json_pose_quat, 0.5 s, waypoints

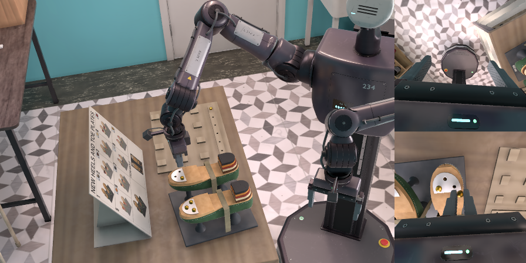R 406 -500 992, -1 0 -100, -75 -66 1, 12. L 512 35 1108, 0 0 -100, 0 -100 0, 110. Base. Camera 1447 171 2241, -64 -36 -67, -43 90 -8
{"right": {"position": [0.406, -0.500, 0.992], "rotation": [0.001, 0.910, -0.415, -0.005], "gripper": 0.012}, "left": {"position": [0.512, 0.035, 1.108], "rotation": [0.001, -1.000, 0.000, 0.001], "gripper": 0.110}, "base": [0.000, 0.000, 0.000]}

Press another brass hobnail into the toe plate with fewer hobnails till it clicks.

{"right": {"position": [0.418, -0.496, 0.989], "rotation": [0.000, 0.910, -0.414, -0.001], "gripper": 0.000}, "left": {"position": [0.511, 0.035, 1.109], "rotation": [0.001, -1.000, 0.000, 0.000]}}
